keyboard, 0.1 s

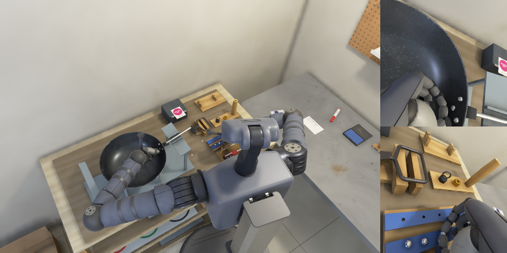R 223 1447 1048, 0 100 0, 14 0 99, 0, tips 17 35 106, 19 54 108, 7 44 68, -10 41 61, -22 40 55. L -136 1307 880, 72 54 43, 69 -55 -47, 0, tips 17 -40 106, 19 -52 107, 6 -44 68, -10 -41 61, -22 -40 55. Base. Camera 1478, 1 78 62, 100 -2 0

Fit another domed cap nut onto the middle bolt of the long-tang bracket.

R> r11
